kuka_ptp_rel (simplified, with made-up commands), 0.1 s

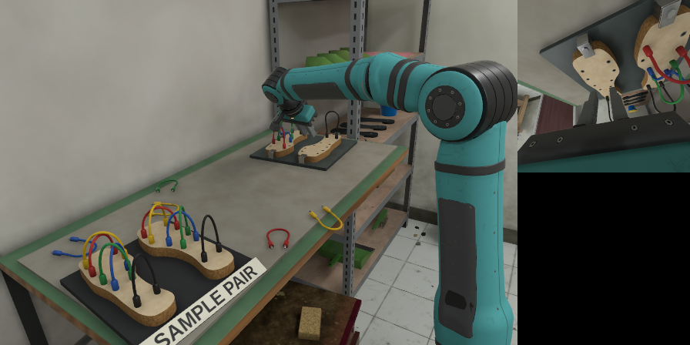R joints 23 4 95 -38 72 83, 635 -381 107, -6 -61 -79, 99 -11 1, 22. Camera 47 670 490, 56 -73 -39, -81 -58 -6

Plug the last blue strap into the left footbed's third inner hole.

PTP_REL {A1 -1.96, A2 0.47, A3 -1.20, A4 2.43, A5 3.06, A6 2.79}
